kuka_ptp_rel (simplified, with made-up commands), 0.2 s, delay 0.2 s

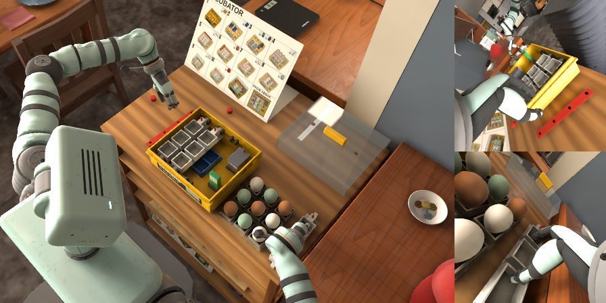R joints 31 58 -43 120 51 -85 85, 455 -232 866, 0 -1 -100, 100 2 0, 72, tips 13 -4 104, 18 81 105, 3 81 105. L joints 73 75 -75 76 159 -87 -62, 499 335 983, 0 1 -100, 6 100 1, 26, tips 13 -20 104, 18 -59 105, 3 -59 105. Torso joints 279. Base. Camera 6 -380 1999, 40 37 -84, 68 -74 0

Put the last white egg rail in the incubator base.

R: GRIP(55.3)
R: SET_thumb({thumb_x 0.2, thumb_y 15.2, thumb_z -0.7})
R: SET_index({index_x 0.0, index_y -10.2, index_z 0.4})
R: SET_middle({middle_x 0.0, middle_y -4.2, middle_z 0.0})
L: GRIP(26.4)
